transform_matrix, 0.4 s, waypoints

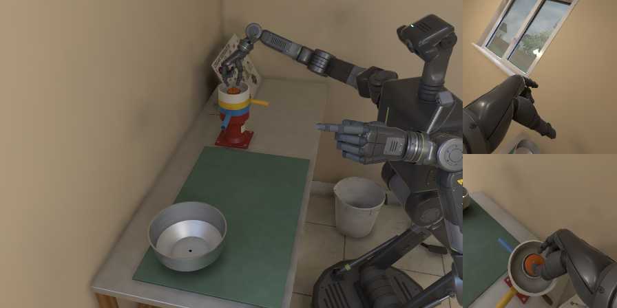R 501 -579 276, 1 38 -93, 100 -4 -1, 14, tips 15 26 124, 15 68 126, 7 43 74, -10 40 66, -21 39 59. L 415 308 601, 66 -75 -10, -72 -59 -36, 72, tips 15 12 123, 15 -105 124, 6 -44 75, -10 -40 70, -22 -39 61. Base. Camera 718 999 1064, -10 -80 -59, -99 15 -3
right matrix: 0.041 0.999 0.010 0.501 0.926 -0.041 0.376 -0.579 0.376 -0.006 -0.926 0.276; gripper: 0.014; thumb: 0.015 0.026 0.124; index: 0.015 0.068 0.126; middle: 0.007 0.043 0.074; ring: -0.010 0.040 0.066; little: -0.021 0.039 0.059
left matrix: -0.213 -0.723 0.657 0.415 -0.312 -0.587 -0.747 0.308 0.926 -0.364 -0.101 0.601; gripper: 0.072; thumb: 0.015 0.012 0.123; index: 0.015 -0.105 0.124; middle: 0.006 -0.044 0.075; ring: -0.010 -0.040 0.070; little: -0.022 -0.039 0.061
base: 0.000 0.000 0.000

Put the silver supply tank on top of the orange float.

right matrix: 0.041 0.999 0.010 0.509 0.926 -0.041 0.376 -0.566 0.376 -0.006 -0.926 0.306; gripper: 0.020; thumb: 0.015 0.022 0.124; index: 0.015 0.072 0.126; middle: 0.007 0.043 0.073; little: -0.021 0.039 0.058
left matrix: -0.206 -0.722 0.660 0.435 -0.316 -0.589 -0.744 0.299 0.926 -0.362 -0.107 0.576; gripper: 0.050; thumb: 0.015 -0.003 0.124; index: 0.015 -0.085 0.125; ring: -0.010 -0.040 0.066; little: -0.021 -0.039 0.060
